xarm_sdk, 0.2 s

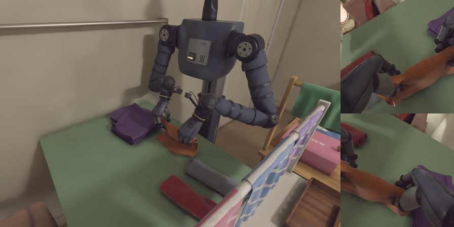R 334 -17 898, -16 27 -95, 96 -16 -21, 15, tips 15 31 125, 21 61 125, 4 61 125, -13 57 122, -27 58 109. L 357 121 898, -24 -21 -95, -97 16 21, 9, tips 16 -29 126, 21 -54 126, 4 -53 127, -13 -48 122, -27 -49 109. Base. Camera 909 486 1441, -66 -54 -53, -65 76 3
right.set_servo_cartesian([334.5, -17.3, 897.8, -167.5, -13.8, 77.6])
right.set_gripper_position(132)
right.move_thumb(15.1, 31.1, 124.6)
right.move_index(21.2, 61.2, 125.1)
right.move_middle(3.7, 60.9, 124.9)
right.move_ring(-12.9, 57.1, 121.8)
right.move_little(-27.5, 57.9, 109.2)
left.set_servo_cartesian([357.4, 120.8, 897.7, 167.7, -13.7, -96.4])
left.set_gripper_position(84)
left.move_thumb(15.7, -28.8, 125.7)
left.move_index(21.5, -53.9, 126.0)
left.move_middle(4.1, -52.6, 126.7)
left.move_ring(-12.7, -48.0, 122.0)
left.move_little(-27.1, -49.2, 108.8)
base.move(0.0, 0.0, 0.0)

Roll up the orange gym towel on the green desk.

right.set_servo_cartesian([336.5, -17.3, 903.7, -168.6, -13.9, 77.9])
right.set_gripper_position(0)
right.move_thumb(16.0, 40.7, 121.8)
right.move_index(20.8, 57.6, 124.4)
right.move_middle(3.8, 59.5, 124.6)
right.move_ring(-12.7, 56.6, 121.4)
right.move_little(-27.4, 57.8, 109.2)
left.set_servo_cartesian([359.8, 121.2, 903.8, 168.6, -13.6, -96.8])
left.set_gripper_position(1)
left.move_thumb(16.9, -54.0, 117.6)
left.move_index(20.1, -42.7, 121.2)
left.move_middle(4.0, -44.1, 123.2)
left.move_ring(-12.2, -46.9, 121.6)
left.move_little(-27.1, -49.6, 108.7)
